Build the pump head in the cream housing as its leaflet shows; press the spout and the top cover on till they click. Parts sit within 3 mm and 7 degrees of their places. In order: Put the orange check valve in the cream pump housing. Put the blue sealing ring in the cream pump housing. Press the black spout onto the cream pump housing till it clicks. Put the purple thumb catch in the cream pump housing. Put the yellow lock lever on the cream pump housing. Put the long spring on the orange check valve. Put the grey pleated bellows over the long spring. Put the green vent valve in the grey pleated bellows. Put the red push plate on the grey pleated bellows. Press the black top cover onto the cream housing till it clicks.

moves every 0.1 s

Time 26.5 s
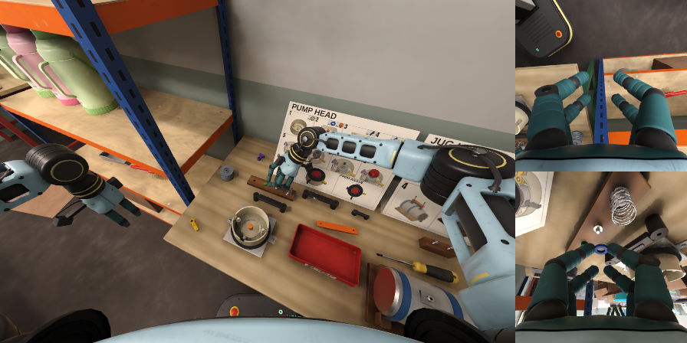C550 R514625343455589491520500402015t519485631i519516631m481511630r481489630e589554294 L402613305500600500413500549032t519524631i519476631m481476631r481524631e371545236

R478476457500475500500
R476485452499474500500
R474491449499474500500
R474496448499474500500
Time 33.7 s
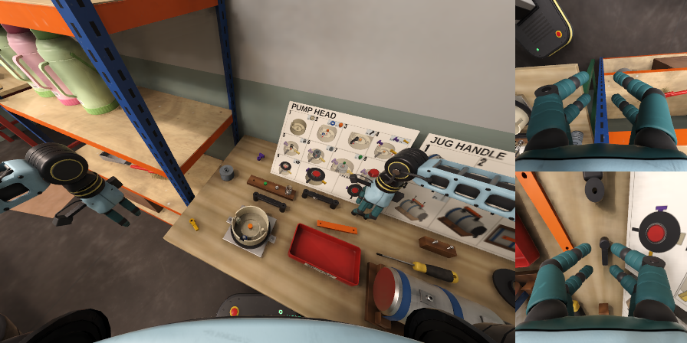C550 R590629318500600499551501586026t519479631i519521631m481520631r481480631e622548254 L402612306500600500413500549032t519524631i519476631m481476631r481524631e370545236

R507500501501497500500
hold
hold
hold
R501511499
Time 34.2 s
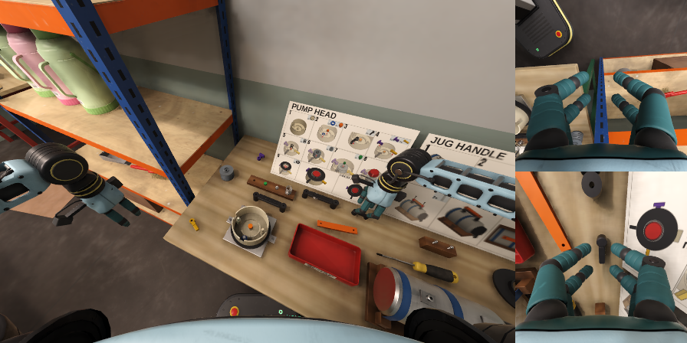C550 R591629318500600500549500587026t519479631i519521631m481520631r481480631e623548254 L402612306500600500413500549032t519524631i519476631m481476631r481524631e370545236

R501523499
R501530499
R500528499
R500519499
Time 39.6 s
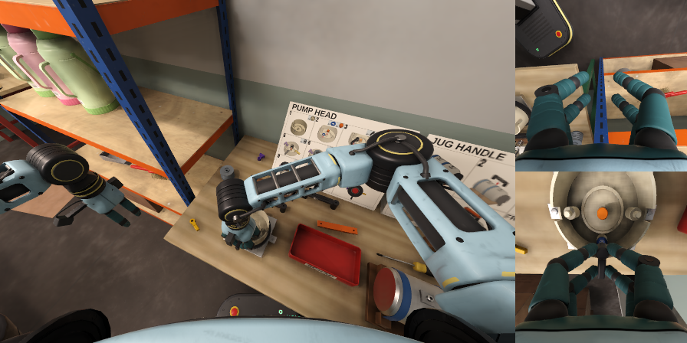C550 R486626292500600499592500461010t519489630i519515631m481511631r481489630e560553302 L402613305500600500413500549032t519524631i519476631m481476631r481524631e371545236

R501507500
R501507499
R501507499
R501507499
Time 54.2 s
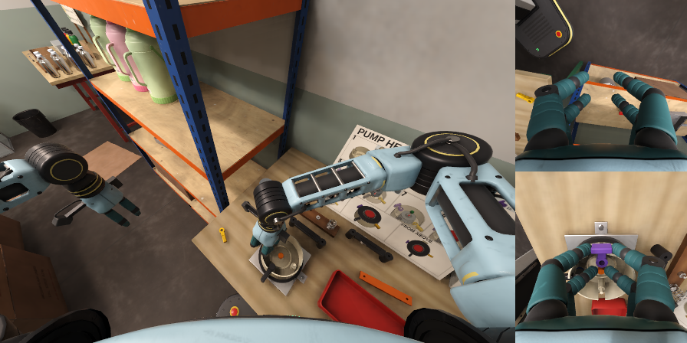C550 R507626290502600499566500575024t519481631i519521631m481512629r481487629e579551298 L402612305500600500413500549032t519524631i519476631m481476631r481524631e371545236

hold
R500502499
hold
R502501498
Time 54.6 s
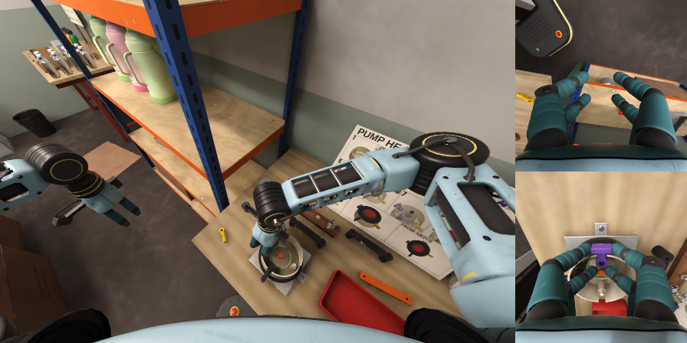C550 R506627290502600499566500575024t519481631i519521631m481512629r481487629e579552298 L402612305500600500413500549032t519524631i519476631m481476631r481524631e371545236

Re499498500
R503501500
hold
R501501501
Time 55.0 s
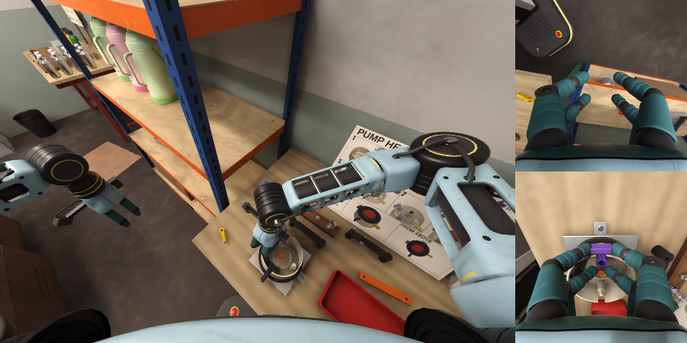C550 R507628291502600499566500575024t519481631i519521631m481512629r481487629e579552298 L402612305500600500413500549032t519524631i519476631m481476631r481524631e371545236

R500501500
R500502498
hold
R501502498
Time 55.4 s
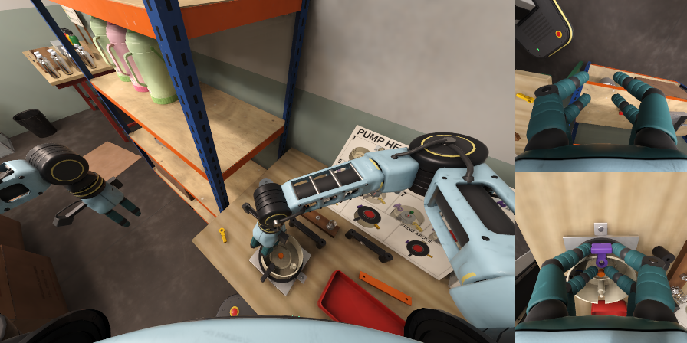C550 R507628290502600499566500575024t519481631i519521631m481512629r481487629e579552298 L402613305500600500413500549032t519524631i519476631m481476631r481524631e371545236

R501501498
hold
hold
R501501499
R501502500
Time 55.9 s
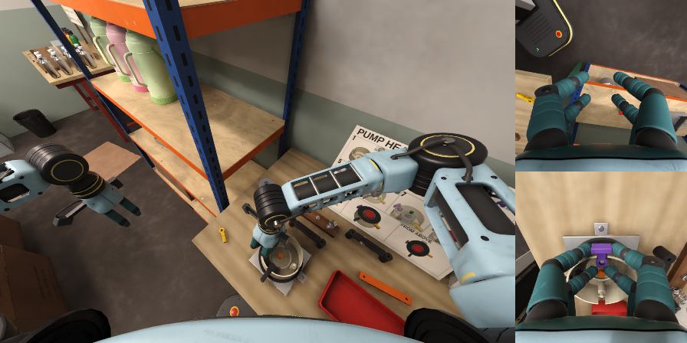C550 R507629290502600499566500575024t519481631i519521631m481512629r481487629e579552298 L402612305500600500413500549032t519524631i519476631m481476631r481524631e371545236

R500503500
R500502500t500503499i500494498
R500501500t500501500i500498500
Rt500499500i500501500m500501500r500499500
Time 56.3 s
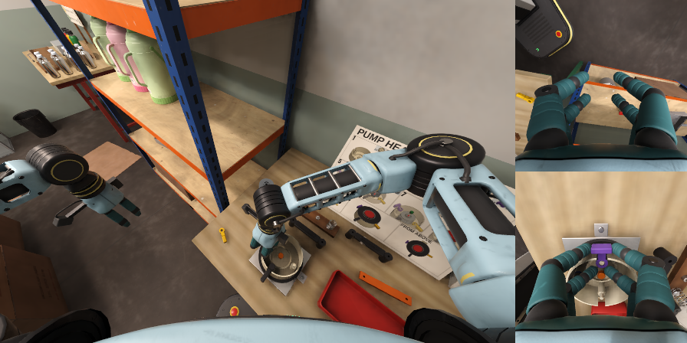C550 R506630291502600499566500575025t519480631i519521631m481512629r481487629e578553298 L402612305500600500413500549032t519524631i519476631m481476631r481524631e371545236

Rt500497500i500503500m500504500r500496500
Rt500495500i500505500m500506500r500494500
Rt500494500i500506500m500510501r500490501
Rt500496500i500502500m500509502r500491502
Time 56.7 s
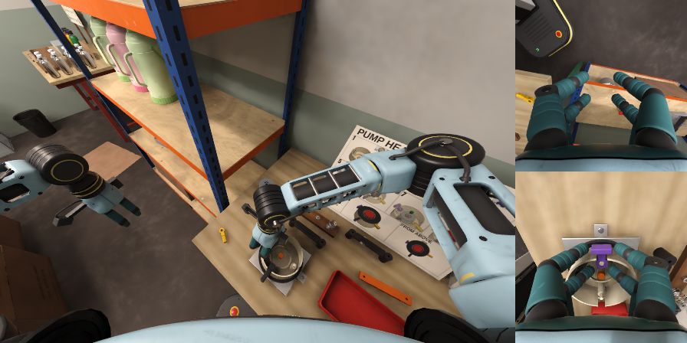C550 R506630291502600499566500575035t519475631i519526631m481519630r481480630e578553298 L402613305500600500413500549032t519524631i519476631m481476631r481524631e371545236

Rm500507502
Rr500496501
hold
Rm500502500r500498500
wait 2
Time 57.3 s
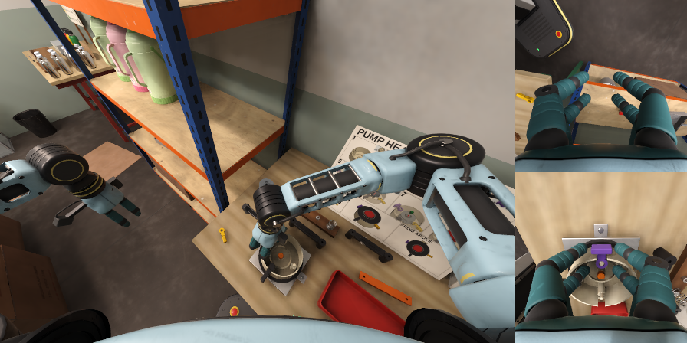C550 R506630291502600499566500575036t519474631i519526631m481525631r481475631e578553298 L402612305500600500413500549032t519524631i519476631m481476631r481524631e371545236

R500484499
R497469499500501499500t500506500i500494500m500495500r500505500
R483463501500507499500
R467469502499514499500t500506500i500494500m500495500
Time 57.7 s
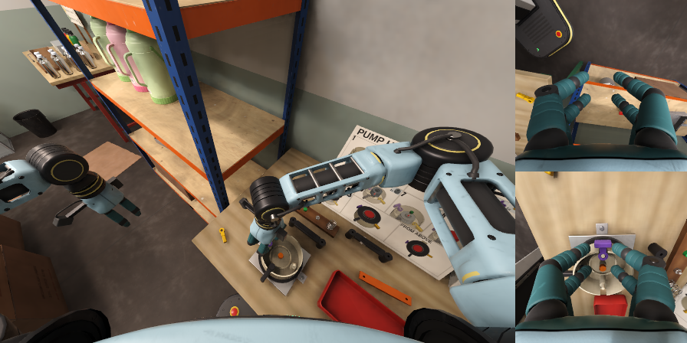C550 R504621291502600499568499573027t519479631i519522631m481522631r481478631e578550299 L402612305500600500413500549032t519524631i519476631m481476631r481524631e370545236

R451488503499519500500t500502500i500498500m500498500
R443505503499522500500t500504498i500494498m500494498r500506498
R440520503499523500500t500502500i500498500m500497500r500503500
R442527503499522500500t500504499i500495499m500495499r500504499
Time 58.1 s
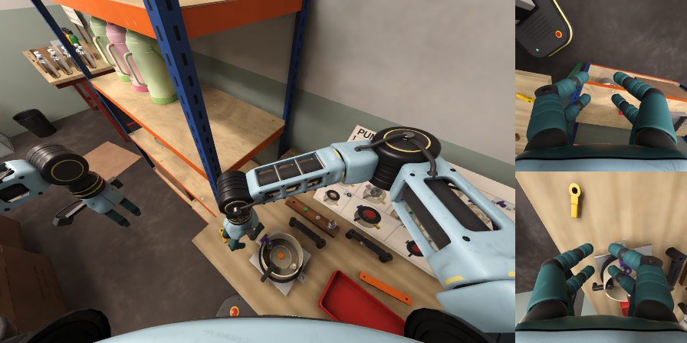C550 R487623292503600496583499556019t519482631i519518631m481518630r481482630e562551302 L402613305500600500413500549032t519524631i519476631m481476631r481524631e371545236

R448528502500519501500t500503499i500495498m500495499r500504499
R457524502500516501500t500499501i500501501m500501501r500500501
R471516501t500498501i500502501m500502501
R485509500501506501500r500498501
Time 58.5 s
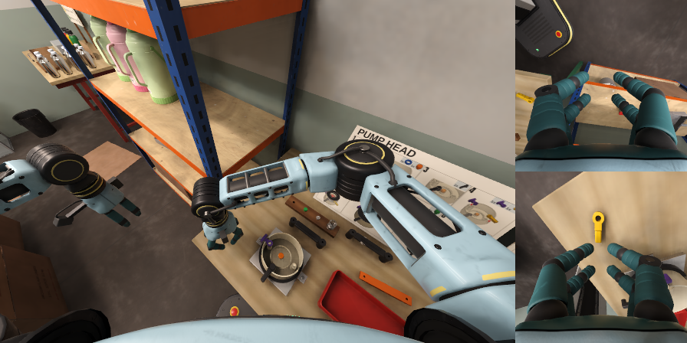C550 R473630293503600495591500541018t519482631i519517631m481517631r481483631e548557300 L402613305500600500413500549032t519524631i519476631m481476631r481524631e371545236

hold
hold
hold
hold
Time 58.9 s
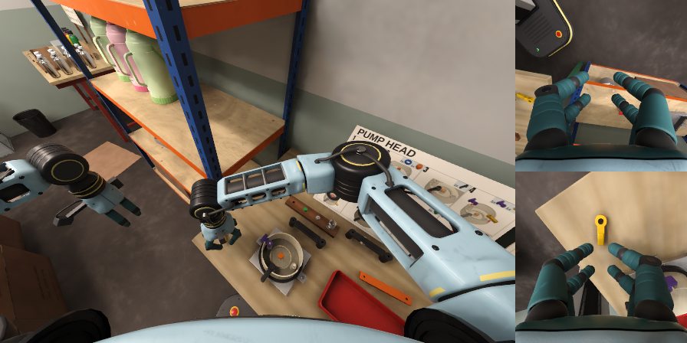C550 R473630293502600496592500540019t519482631i519517631m481518631r481482631e546558300 L402612305500600500413500549032t519524631i519476631m481476631r481524631e371545236

R501511499
R501522499
R501529499
R500527500
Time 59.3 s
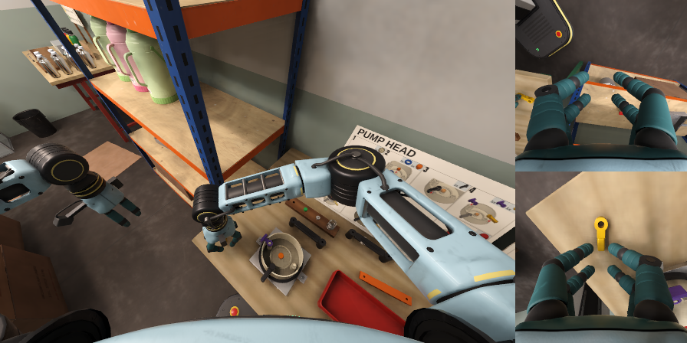C550 R473637293502600496592500540019t519482631i519517631m481518631r481482631e545561299 L402612305500600500413500549032t519524631i519476631m481476631r481524631e371545236

R501519499
hold
R501504499
Rt500505500i500495500m500495500r500505500
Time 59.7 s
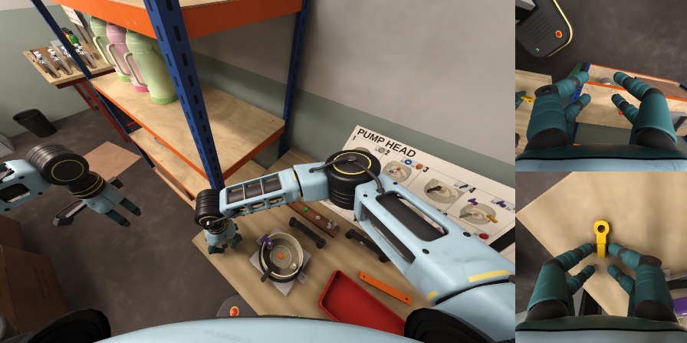C550 R472640293502600496592500540019t519482631i519518631m481518631r481482631e545563299 L402612305500600500413500549032t519524631i519476631m481476631r481524631e371545236

hold
Rt500505500m500495500
Rt500505500i500495500m500495500r500505500
Rt500505500i500495500m500495500r500505500
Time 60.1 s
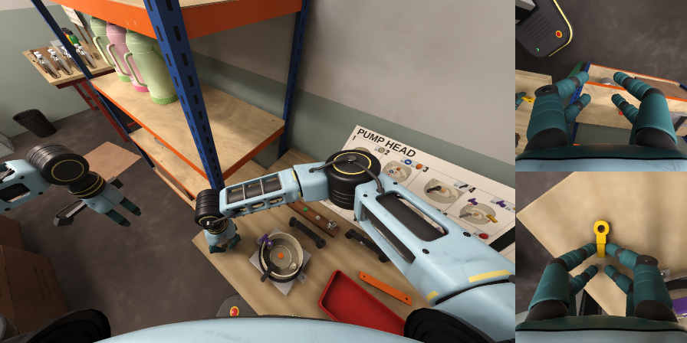C550 R472640294502600496592500540010t519487631i519514631m481512631r481488631e545563299 L402613306500600500413500549032t519524631i519476631m481476631r481524631e371545237

Rt500503500i500497500m500495500
Rt500500499i500499499m500495500r500505500
Rm500495500r500505500
Rr500505500
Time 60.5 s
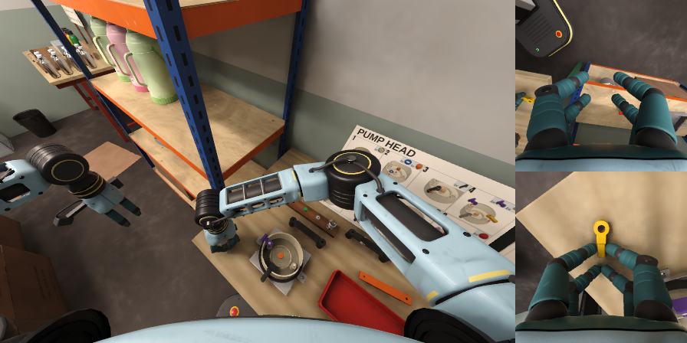C550 R472640294502600496592500540010t519488631i519513631m481507631r481493631e545563299 L402613306500600500413500549032t519524631i519476631m481476631r481524631e371545237

Rt500505499i500494498m500496498r500503498
Rt500506499i500492498m500494497r500505497
hold
Rm500495497
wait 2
R503493500
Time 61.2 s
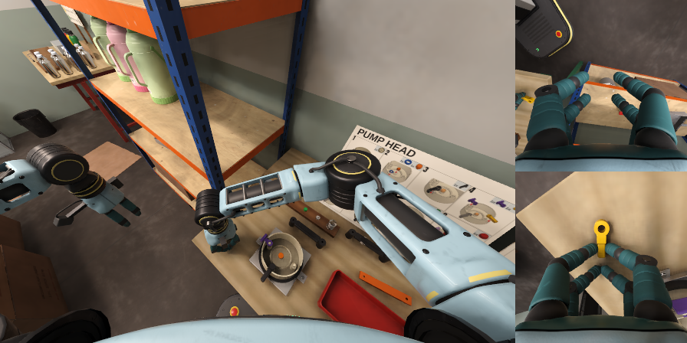C550 R472640294502600496592500540008t519489631i519513631m481506630r481493631e545563299 L402612306500600500413500549032t519524631i519476631m481476631r481524631e371545237

R505485501499498500500
R509476505499492500500
R514470508500485500500
R519468511500479500500
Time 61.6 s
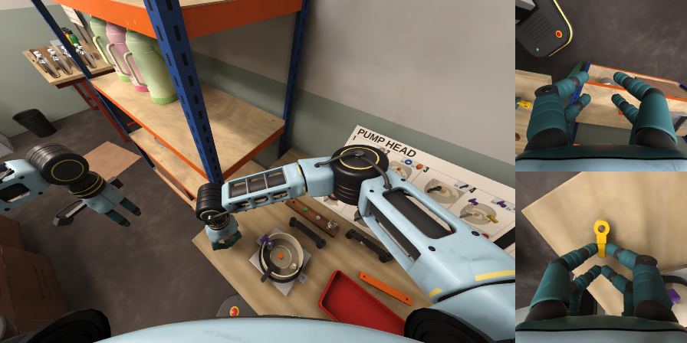C550 R474634295502600496589500546008t519489631i519513631m481506630r481493630e548560300 L402612305500600500413500549032t519524631i519476631m481476631r481524631e371545236

R521469512500476500500
R523470513500475500500
R523471514500475500500
R524471514500477500500
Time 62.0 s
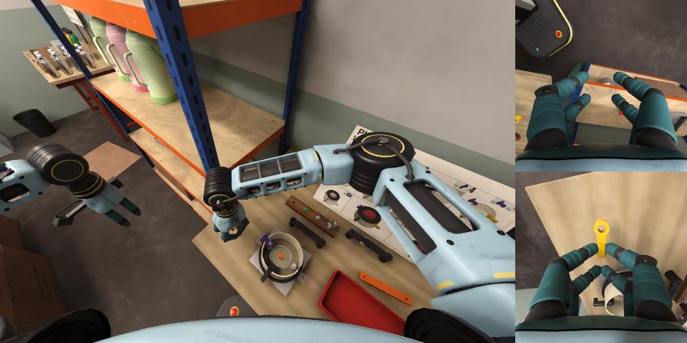C550 R481625299502600497574500568008t519489631i519513631m481506630r481493630e555553301 L402612305500600500413500549032t519524631i519476631m481476631r481524631e371545236

R522473513500480500500
R516481509500486500500
R510489505
hold
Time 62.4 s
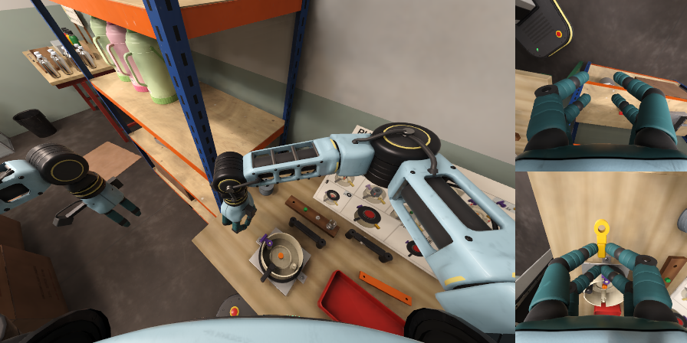C550 R486618303503600497560501580008t519489631i519513631m481506630r481493630e560549302 L402612305500600500413500549032t519524631i519476631m481476631r481524631e371545236

hold
hold
hold
B498500496
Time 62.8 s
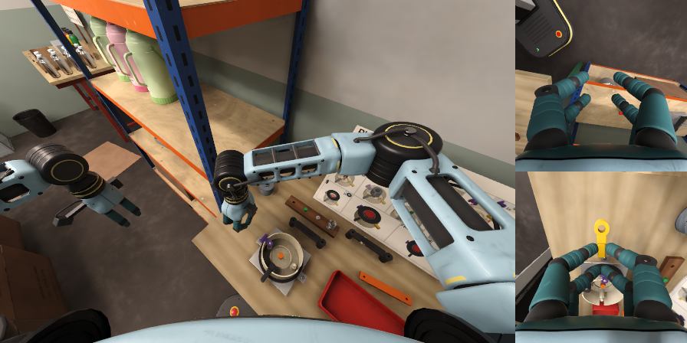C550 R487618303503600497560501580008t519489631i519513631m481506630r481493630e561549302 L402612305500600500413500549032t519524631i519476631m481476631r481524631e371545236

B491499485
R501500498 B482497469
B473496453
B466496440
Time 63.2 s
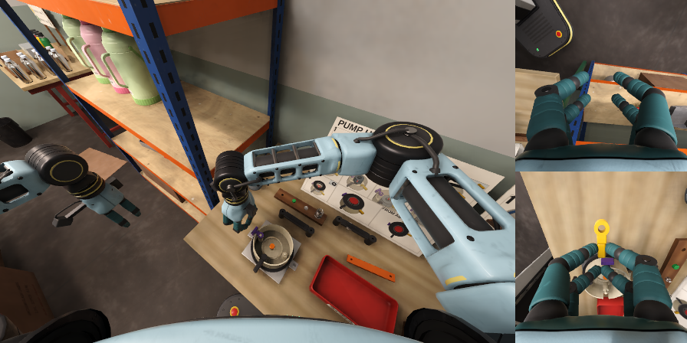C551 R487618302503600497560501580008t519489631i519513631m481506630r481493630e559549304 L402612305500600500413500549032t519524631i519476631m481476631r481524631e370545234

B461496431
B458496427
B458496428
B461496433
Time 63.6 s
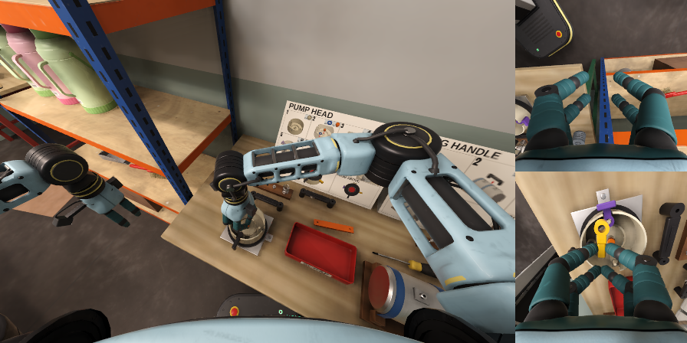C550 R486618303503600497560500580008t519489631i519513631m481506630r481493630e558549305 L402612305500600500413500549032t519524631i519476631m481476631r481524631e370545235

B467496442
B474497454
B483498470
B493499486
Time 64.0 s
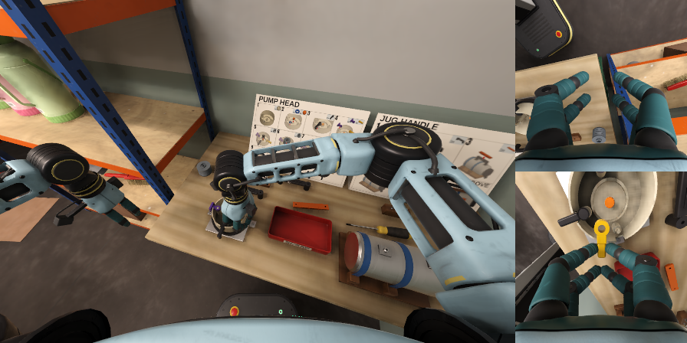C550 R486618303503600497560501580008t519489631i519513631m481506630r481493630e560549303 L402612306500600500413500549032t519524631i519476631m481476631r481524631e370545238

hold
hold
hold
hold
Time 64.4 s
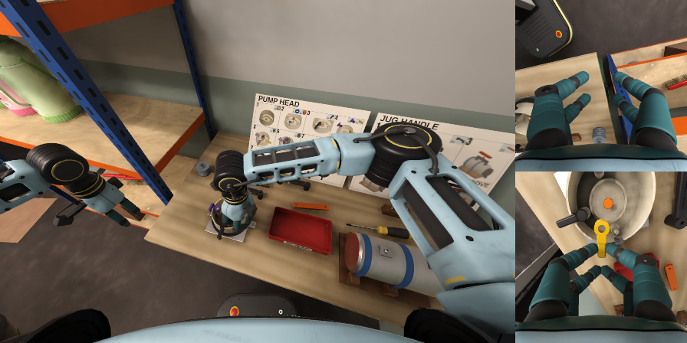C551 R487618303503600497560501580008t519489631i519513631m481506630r481493630e561549301 L402613305500600500413500549032t519524631i519476631m481476631r481524631e371545236

hold
hold
hold
hold
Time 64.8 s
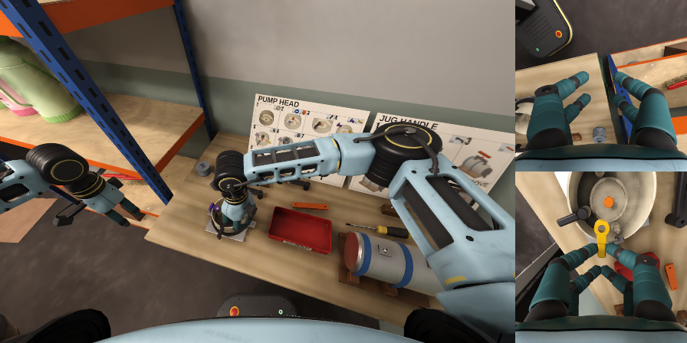C550 R487618303503600497560501580008t519489631i519513631m481506630r481493630e560549302 L402612305500600500413500549032t519524631i519476631m481476631r481524631e371545236

R507503503500493500500
R513506507500486500500
R518509510500480500500
R520511512500479500500
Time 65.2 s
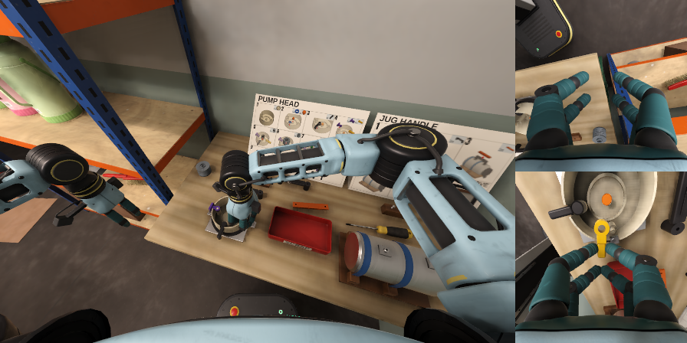C550 R490620305503600497548501588008t519489631i519513631m481506630r481493630e563550302 L402612305500600500413500549032t519524631i519476631m481476631r481524631e371545236

R521511513501479500500
R520511512501481500500
R515507508501487500500
R509504504
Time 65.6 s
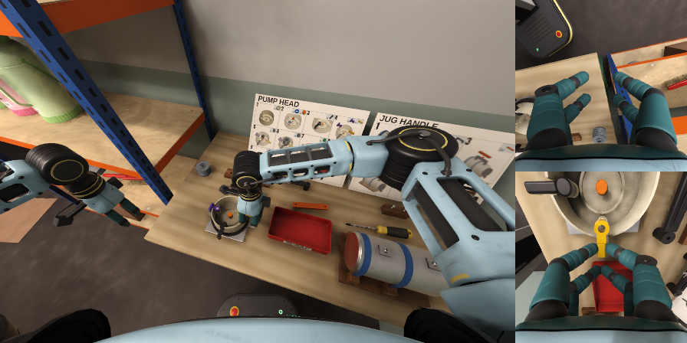C550 R495623309504600499531500595008t519489631i519513631m481506630r481493630e567550301 L402612305500600500413500549032t519524631i519476631m481476631r481524631e371545236

hold
hold
hold
R501502499
R501504499
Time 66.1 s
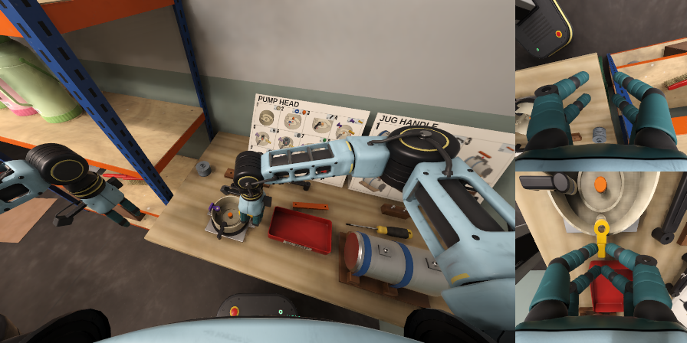C550 R496623309504600499530500596008t519489631i519513631m481506630r481493630e568550301 L402612305500600500413500549032t519524631i519476631m481476631r481524631e371545236

R501507499
R501508499
R501508499
R501506499
